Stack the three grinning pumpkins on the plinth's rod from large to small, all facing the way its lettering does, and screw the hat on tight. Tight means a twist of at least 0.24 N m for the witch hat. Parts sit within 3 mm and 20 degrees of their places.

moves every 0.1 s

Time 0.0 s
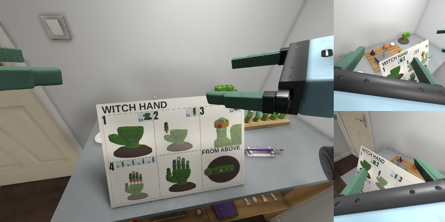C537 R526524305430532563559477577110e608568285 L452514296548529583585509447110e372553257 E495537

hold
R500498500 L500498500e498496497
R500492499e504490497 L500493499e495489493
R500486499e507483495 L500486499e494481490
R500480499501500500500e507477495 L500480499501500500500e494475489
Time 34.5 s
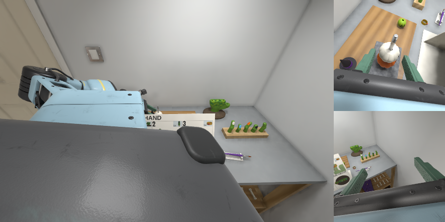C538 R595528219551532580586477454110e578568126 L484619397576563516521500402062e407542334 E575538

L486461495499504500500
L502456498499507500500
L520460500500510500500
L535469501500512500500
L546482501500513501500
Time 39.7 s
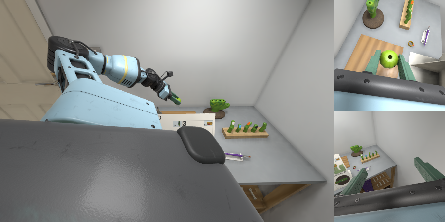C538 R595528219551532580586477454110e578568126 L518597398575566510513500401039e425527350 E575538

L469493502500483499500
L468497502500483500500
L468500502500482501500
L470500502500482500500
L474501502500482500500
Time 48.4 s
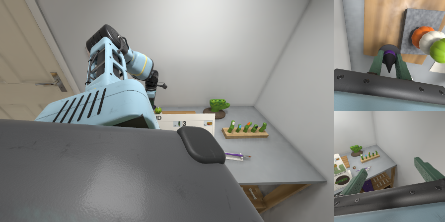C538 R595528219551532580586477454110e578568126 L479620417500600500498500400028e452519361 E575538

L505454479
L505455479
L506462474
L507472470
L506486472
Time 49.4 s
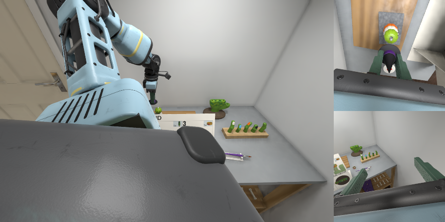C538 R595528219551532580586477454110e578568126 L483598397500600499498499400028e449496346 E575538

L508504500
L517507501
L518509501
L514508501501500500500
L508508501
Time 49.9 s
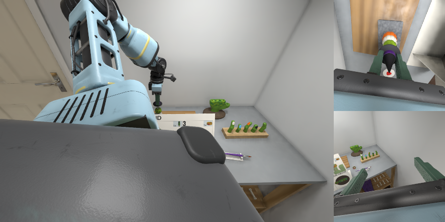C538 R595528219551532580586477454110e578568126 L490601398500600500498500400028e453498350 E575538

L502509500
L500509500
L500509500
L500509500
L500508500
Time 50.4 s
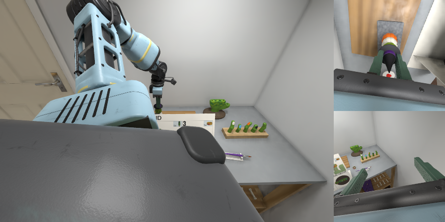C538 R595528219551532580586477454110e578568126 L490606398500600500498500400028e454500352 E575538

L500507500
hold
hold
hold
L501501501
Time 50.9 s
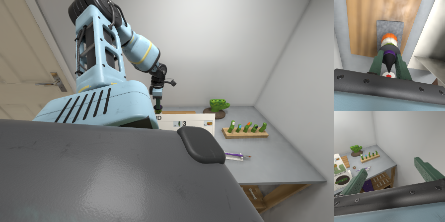C538 R595528219551532580586477454110e578568126 L490607397500600500498500400028e455501352 E575538

L501503501
hold
hold
hold
L500503500500522499500
L500503500499544499500
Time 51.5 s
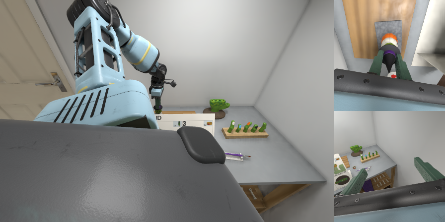C538 R595528219551532580586477455110e578568126 L490607398500600500476500403028e453502353 E575538

L500503500499551500500
L500503500499552500500
L500503500498553500500
L500503500498552500500
L500503501499552500500
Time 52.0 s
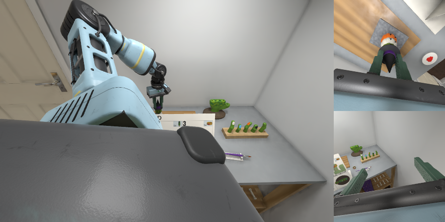C538 R595528219551532580586477455110e578568126 L490607397500600500406500466028e444508353 E575538

L500503501499553500500
L500503501499553500500
L500504501499549500500
L500503501499531500500
hold
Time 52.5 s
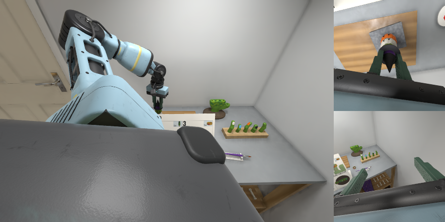C538 R595528219551532580586477454110e578568126 L489607397500600500408500540028e439513354 E575538

hold
hold
L501503501500501500537
hold
hold
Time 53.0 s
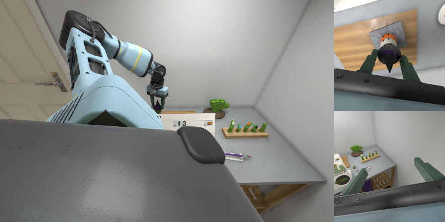C538 R595528219551532580586477454110e578568126 L489608397500600500409500541059e439514354 E575538

hold
hold
hold
L500504500500495501500
L500510500500487501500
L500510500500475500500
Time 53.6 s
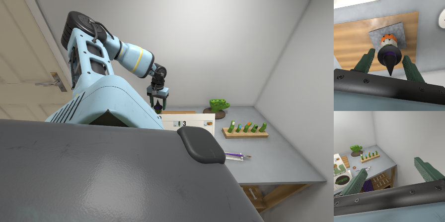C538 R595528219551532580586477454110e578568126 L489610397500600500405500532065e441514355 E575538

L500505500501459500500
L499501500502449500500
L500499500501447500500
L500499500501446500500
L500500500501446500500
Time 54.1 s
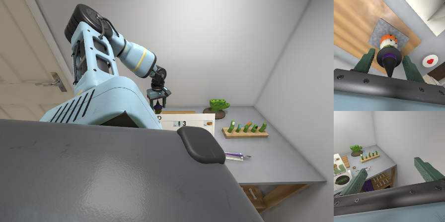C538 R595528219551532580586477454110e578568126 L489611397500600500416500445065e446510355 E575538

L500500500501446500500
L500500500501446500500
L500500500501446500500
L500500500501446500500
L500500500501446500500
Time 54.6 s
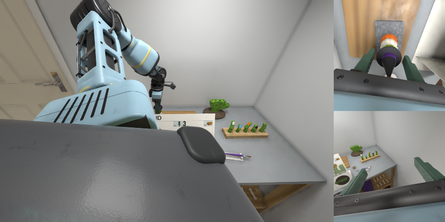C538 R595528219551532580586477454110e578568126 L489612397500600500504500400065e454504354 E575538

L500499500501447500500
L500499500501447500500
L500500500501447500500
L500500500501446501500
L500500500501446501500
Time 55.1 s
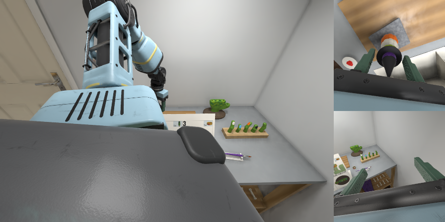C538 R595528219551532580586477454110e578568126 L489612397500600500587500451065e466498353 E575538

L500499500501446500500e527493497
L500499499501447500500
L500500499501447500500
L501500500501447500500
L500500500501447500500
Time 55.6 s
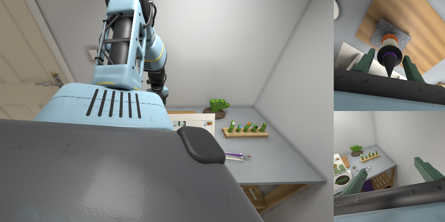C538 R595528219551532580586477454110e578568126 L489611397500600500587500550065e480495351 E575538

L500500500500447500500
L500500500500459500500
L500500500500480500500
hold
hold
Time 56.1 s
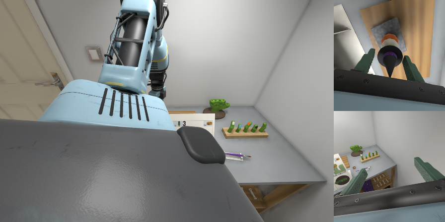C538 R595528219551532580586477454110e578568126 L489612397500600500544500590065e487496350 E575538

L500500500500501500474
hold
hold
hold
L500500499500504500500
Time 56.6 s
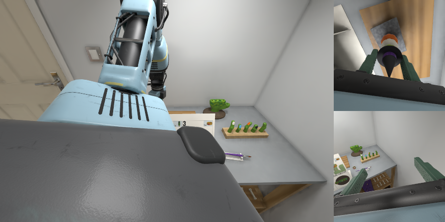C538 R595528219551532580586477455110e578568126 L489611397500600500545500589053e487496350 E575538

L500500499500522500500
L500501499499542500500
L499501499499552500500
L499502499499553500500
L499502499499553500500
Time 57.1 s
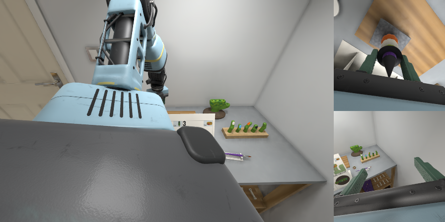C538 R595528219551532580586477455110e578568126 L489611397500600501593500536053e477496351 E575538

L499503499499553500500
L499503500498553500500
L498503500498553501500
L498504500499553500500
L498504500499553500500
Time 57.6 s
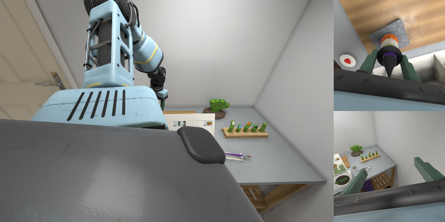C538 R595528219551532580586477455110e578568126 L489611397500600500580500440053e464499353 E575538

L498504500499553500500
L498504500499552500500
L498504501498553500500
L498504501498553500500
L498504501498553500500
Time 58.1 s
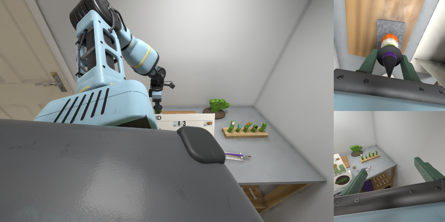C538 R595528219551532580586477455110e578568126 L489611398501600501491501400053e452504354 E575538

L498504501498553501500
L498504501498552501500
L498504501498552501500
L498504502498553501500
L499504502498553501500
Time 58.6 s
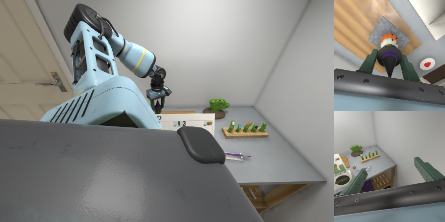C538 R595528219551532580586477455110e578568126 L489611398500600500411501454053e444511355 E575538

L499504501499553501500
L499504501499553501500
L499504501498553501500
L499504501499549501500
L499504501499530501500
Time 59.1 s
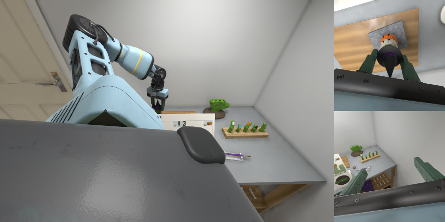C538 R595528219551532580586477454110e578568126 L489611398500600500413500549053e440516355 E575538

L499504501500511500500
L499504502500502500500
hold
hold
L499504501500499500514
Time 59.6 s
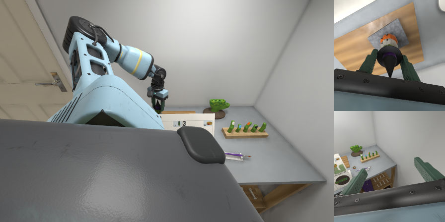C538 R595528219551532580586477454110e578568126 L489611398500600500418500558053e439516355 E575538

L499504501500499500512
L500503501
hold
L500499499500496500500
L500499499500477500500
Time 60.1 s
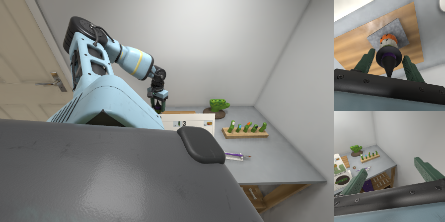C538 R595528219551532580586477454110e578568126 L489612398500600500417500556065e440517355 E575538

L500499500501457500500
L500499500501449501500
L500500499501447500500
L500499500501447500500
L500499499501447500500
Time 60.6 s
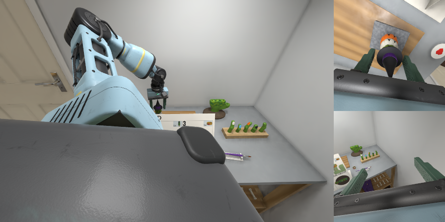C538 R595528219551532580586477454110e578568126 L489612398500600500405500468065e444512355 E575538

L500499499501446500500
L500499499501447500500
L500499500501447500500
L500499499501447500500
L500499500501447500500
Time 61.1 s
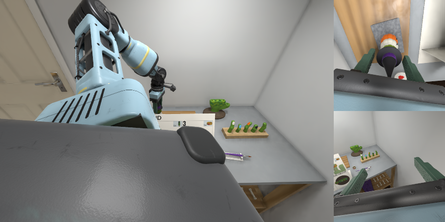C538 R595528219551532580586477454110e578568126 L489612397500600500478500403065e451505354 E575538

L500500500501447500500
L500500500501447500500
L500499500501447500500
L500500500501447500500
L500500500501447500500
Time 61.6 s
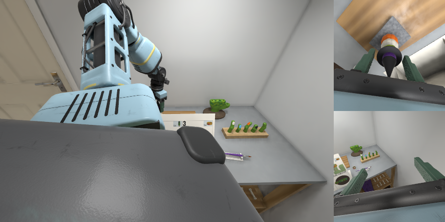C538 R595528219551532580586477454110e578568126 L489612397500600500571500429065e462500353 E575538

L500500500501447500500
L500499500501447500500
L500500499500448500500
L501500500500448500500
L501500500501447501500
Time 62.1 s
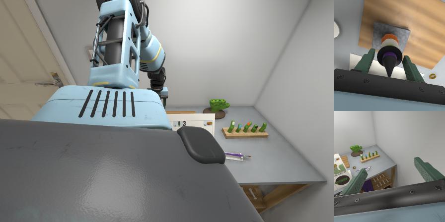C538 R595528219551532580586477454110e578568126 L489612397501600500597500522065e474496352 E575538

L500499500501447501500
L500499500501448500500
L500500500501451500500
L500500500500470500500
L500500500500490500500
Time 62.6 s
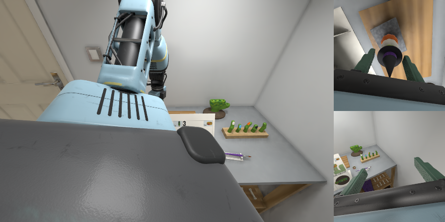C538 R595528219551532580586477454110e578568126 L489612397500600500546500589065e486496351 E575538

hold
hold
L500500500500501500474
hold
hold
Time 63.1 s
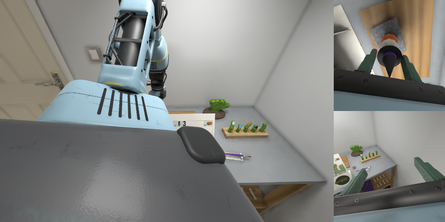C538 R595528219551532580586477454110e578568126 L489612397500600501545499589054e486495350 E575538

hold
L500500500500503500500
L500501499499522500500
L499501499499543500500
L499502499499552500500
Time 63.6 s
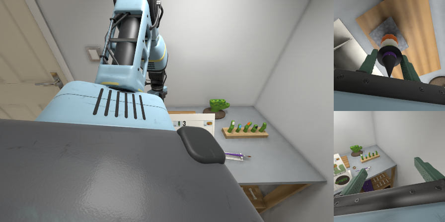C538 R595528219551532580586477455110e578568126 L489611397500600501572499570053e481495351 E575538

L499502499499553500500
L499503499498553500500
L499503499498553501500
L498503500499553501500
L498504500499553500500
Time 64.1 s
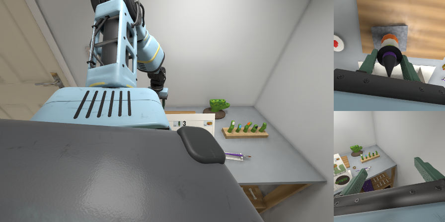C538 R595528219551532580586477455110e578568126 L489611397500600500597500477053e468497353 E575538

L498504500499553500500
L498504500499553501500
L498504500498553501500
L498505500498553500500
L498505500498553500500
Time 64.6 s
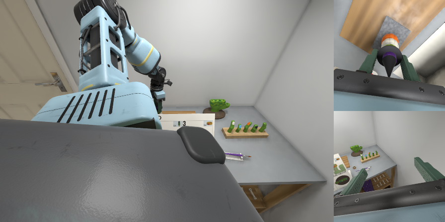C538 R595528219551532580586477455110e578568126 L489611398500600501532501405053e456502354 E575538

L498505500498553500500
L498505500498553500500
L498505501498553501500
L498505501498553501500
L499505501498553501500
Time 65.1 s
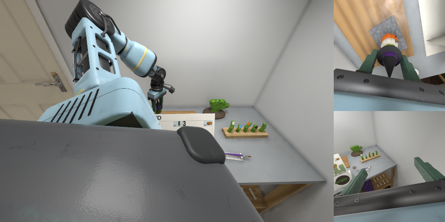C538 R595528219551532580586477455110e578568126 L489611398501600501437501423053e446509355 E575538

L499505501498553501500
L499505500498553501500
L499505500498553501500
L499505500498553501500
L499505500499553501500
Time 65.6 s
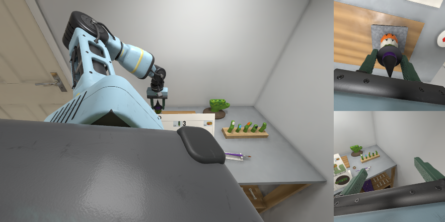C538 R595528219551532580586477455110e578568126 L489611398501600500401501512053e441514355 E575538

L499505500499550501500
L499505500499531501500
hold
hold
hold
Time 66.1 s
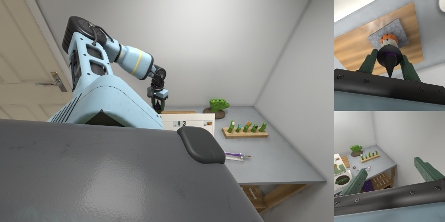C538 R595528219551532580586477454110e578568126 L489611398500600500418500557053e439516355 E575538

L499505500500500501514
L499505500500500501512
hold
hold
L500499500500487500500
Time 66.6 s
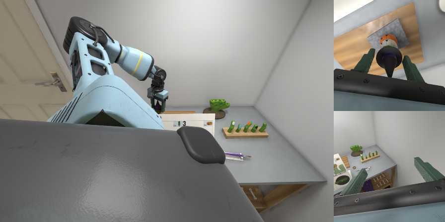C538 R595528219551532580586477454110e578568126 L489613398500600500416500555065e440517355 E575538

L500499500500466500500
L500499500501452500500
L500499499501448500500
L500499499501447500500
L500499500501447500500
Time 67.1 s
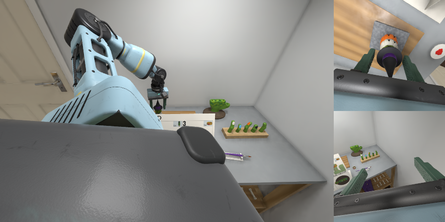C538 R595528219551532580586477454110e578568126 L489612398500600500405500467065e443512355 E575538

L500499500501447500500
L500499499501447500500
L500499499501447500500
L500499500501447500500
L500500500501447500500
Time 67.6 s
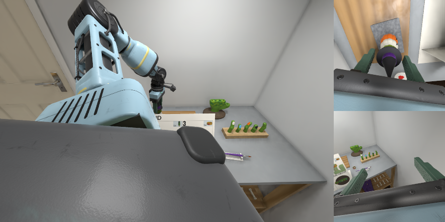C538 R595528219551532580586477454110e578568126 L489612397500600500477500403065e450507354 E575538

L500500500501447500500
L500500500501448500500
L500500500501447500500
L500500500501447500500
L500500499501447500500
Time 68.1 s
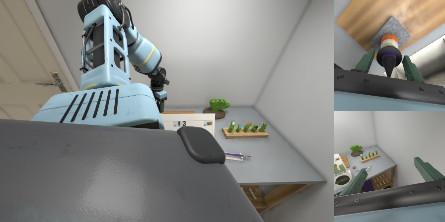C538 R595528219551532580586477454110e578568126 L489612397500600500570500429065e460501354 E575538

L500499500501448501500
L500499500501448501500
L501500500501447500500
L500500499501447500500
L500500500501447500500
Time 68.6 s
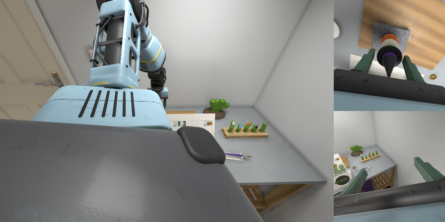C538 R595528219551532580586477454110e578568126 L489612397500600500598500522065e473497352 E575538

L500500500501448500500
L500500500501448500500
L500499500500448500500
L500499500500459500500
L500500500500481500500
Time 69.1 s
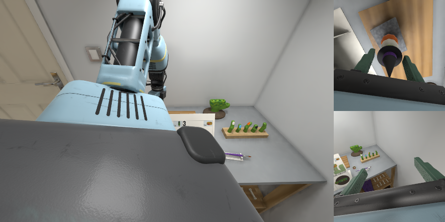C538 R595528219551532580586477454110e578568126 L489612397500600500546500589065e484496351 E575538

L500501500500496500500
L500500500
hold
L500500500500501500474
hold
L500500500500500500500
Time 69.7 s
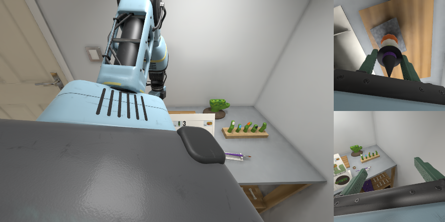C538 R595528219551532580586477454110e578568126 L489612397500600500546500589053e485496351 E575538

hold
L500500499500512500500
L500501499499533500500
L500501499499548500500
L499502500499553500500
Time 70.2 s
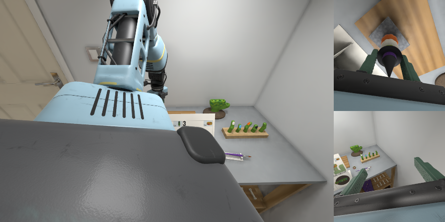C538 R595528219551532580586477455110e578568126 L489612397500600500579500562052e480496351 E575538

L499502500499554500500
L499503500499553500500
L499503500499553500500
L499504500499553500500
L499504500499553500500
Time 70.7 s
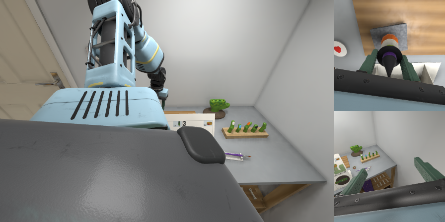C538 R595528219551532580586477455110e578568126 L489612397500600501594500466052e466498353 E575538

L498504500499553500500
L498504500498553500500
L498505500498553500500
L499505501498553500500
L499505501498553500500
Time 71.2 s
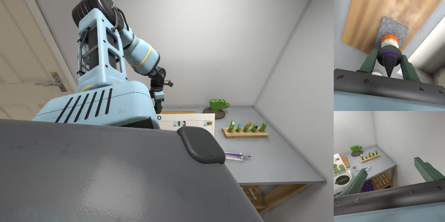C538 R595528219551532580586477455110e578568126 L489612398500600501521501402052e454504354 E575538

L499505501498553500500
L499505501498553500500
L499505501499553500500
L499505501499553500500
L499505501498553501500
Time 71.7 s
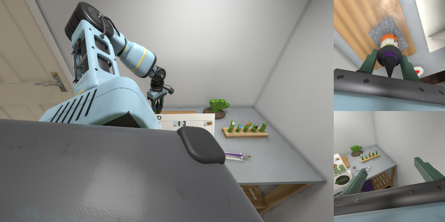C538 R595528219551532580586477455110e578568126 L489612398501600501428501430052e445510355 E575538

L500505501498553501500
L500505501499553500500
L500504500499553500500
L500505500499553500500
L500505500498553500500
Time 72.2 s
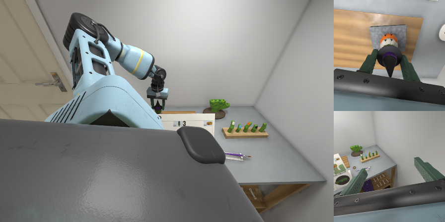C538 R595528219551532580586477455110e578568126 L489612398500600501403500524052e441515355 E575538

L500505500498541500500
L499505500499520500500
hold
hold
L499504500499499500514
